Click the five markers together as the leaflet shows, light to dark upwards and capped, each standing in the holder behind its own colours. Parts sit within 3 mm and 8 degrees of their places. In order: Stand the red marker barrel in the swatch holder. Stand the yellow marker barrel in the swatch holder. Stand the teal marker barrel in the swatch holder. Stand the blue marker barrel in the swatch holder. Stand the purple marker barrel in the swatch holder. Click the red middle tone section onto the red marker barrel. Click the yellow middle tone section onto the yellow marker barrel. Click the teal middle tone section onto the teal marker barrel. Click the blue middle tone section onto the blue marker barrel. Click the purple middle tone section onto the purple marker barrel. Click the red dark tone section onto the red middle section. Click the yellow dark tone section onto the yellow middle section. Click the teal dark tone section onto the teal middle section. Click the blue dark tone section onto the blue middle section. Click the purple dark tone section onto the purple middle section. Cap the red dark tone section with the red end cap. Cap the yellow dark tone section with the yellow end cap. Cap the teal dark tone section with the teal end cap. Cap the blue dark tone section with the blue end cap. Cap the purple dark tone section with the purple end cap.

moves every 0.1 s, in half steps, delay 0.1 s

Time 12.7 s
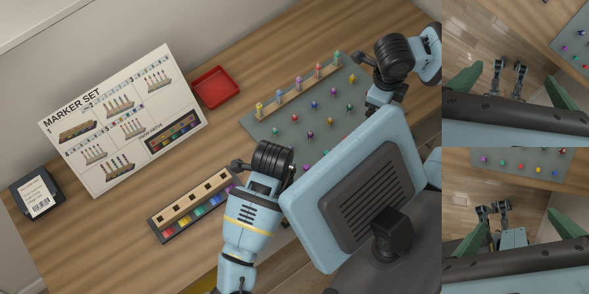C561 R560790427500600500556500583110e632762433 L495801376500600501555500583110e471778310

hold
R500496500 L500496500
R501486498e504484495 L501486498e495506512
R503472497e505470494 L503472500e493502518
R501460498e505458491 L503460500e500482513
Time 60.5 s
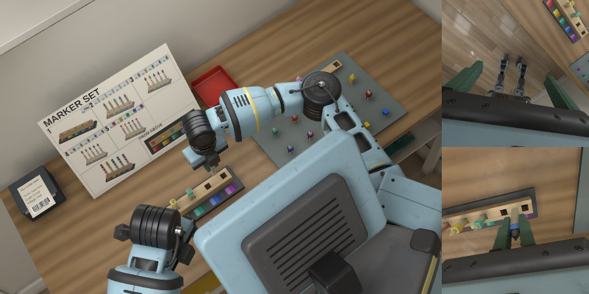C561 R448842416501600502583498556015e521789436 L445766332500600501545500589110e436742262

R489526487502500501500
R500518497
hold
hold
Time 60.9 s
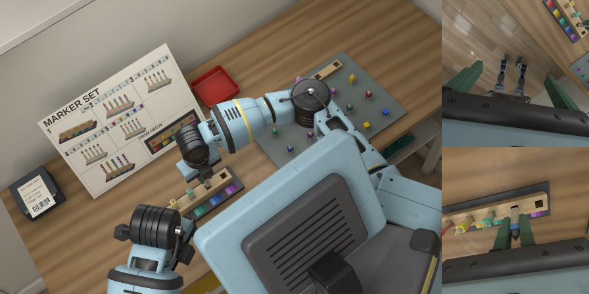C561 R445846413500600502582498557015e520790435 L445766332500600501545500589110e436742262

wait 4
R500498503
hold
hold
hold
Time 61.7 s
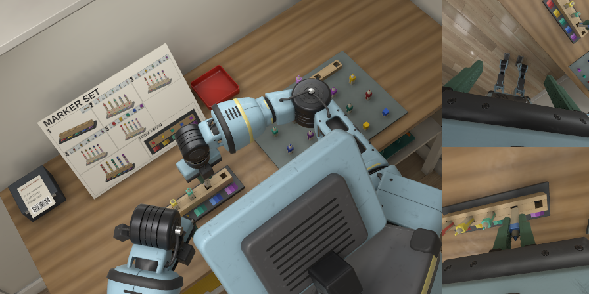C561 R446845413500600502583499556015e520790435 L445766332500600501545499589110e436742262

R498504499
R500510497
R500512497
R498512499
R500514500
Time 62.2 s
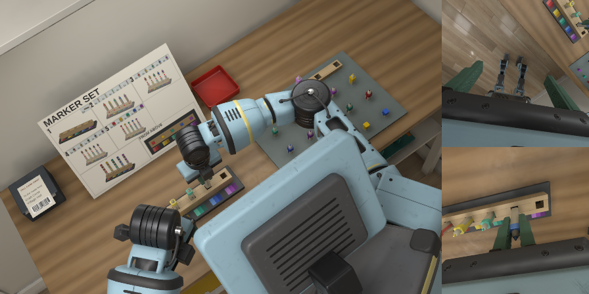C561 R445847413500600502582499557015e519791435 L445766332500600501545499589110e436742262

R500514500
hold
hold
hold
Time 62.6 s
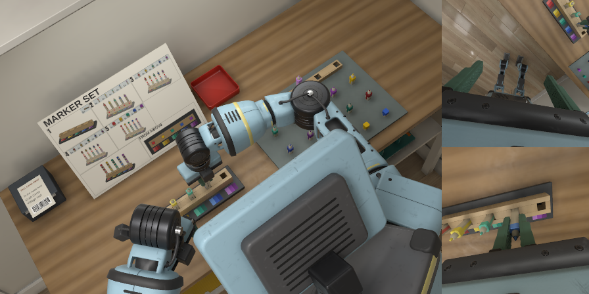C561 R445850413500600502582499557015e519792435 L445766332500600501545499589110e436742262

R500516500
R500532500
R500532500
R500520500500500500518
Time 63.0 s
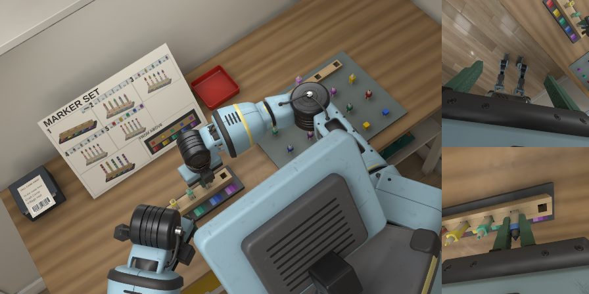C561 R445853413500600502582498557015e519794434 L445766332500600501545499589110e436742262

R500510500
R500504500
hold
hold
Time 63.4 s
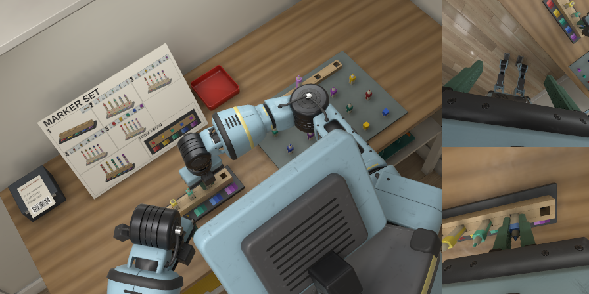C561 R445856413500600502582498557015e519795434 L445766332500600501545499589110e436742262

hold
hold
hold
R500496500
R500474500e499482502
